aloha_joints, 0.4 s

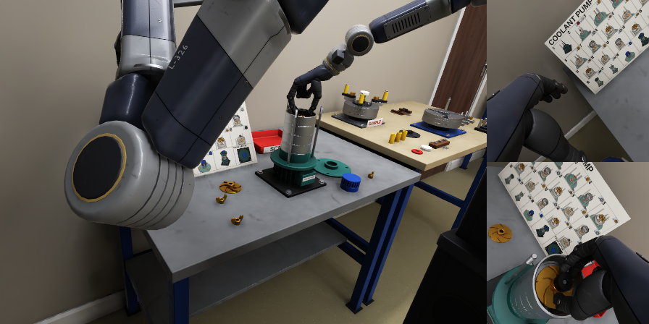R joints 42 95 -121 94 79 -23 21, 521 -131 243, 0 0 -100, 77 64 0, 29, tips 15 25 124, 24 69 126, 6 69 125, -10 41 65, -22 39 59. L joints 92 41 -67 127 47 -94 8, 383 329 336, 0 0 -100, -100 0 0, 96, tips 15 12 123, 21 -106 124, 4 -106 125, -13 -107 122, -28 -104 102. Torso joints 708. Base. Camera -222 424 491, 80 -40 -43, -41 -91 8
[1.607, 0.715, -1.174, 2.220, 0.825, -1.646, 0.136, 1.00, 0.015, 0.012, 0.123, 0.021, -0.106, 0.124, 0.004, -0.106, 0.125, -0.013, -0.107, 0.122, -0.028, -0.104, 0.102, 0.737, 1.661, -2.106, 1.639, 1.379, -0.406, 0.368, 0.30, 0.015, 0.025, 0.124, 0.024, 0.069, 0.126, 0.006, 0.069, 0.125, -0.010, 0.041, 0.065, -0.022, 0.039, 0.059, 0.708, 0.000, 0.000, 0.000]

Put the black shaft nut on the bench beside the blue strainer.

[1.599, 0.725, -1.163, 2.219, 0.834, -1.652, 0.142, 1.00, 0.015, 0.012, 0.123, 0.021, -0.106, 0.124, 0.004, -0.106, 0.125, -0.013, -0.107, 0.122, -0.028, -0.104, 0.102, 0.714, 1.548, -1.988, 1.753, 0.810, -0.823, 1.222, 0.30, 0.015, 0.025, 0.124, 0.023, 0.069, 0.126, 0.007, 0.069, 0.125, -0.010, 0.041, 0.066, -0.021, 0.039, 0.059, 0.706, 0.000, 0.000, 0.000]
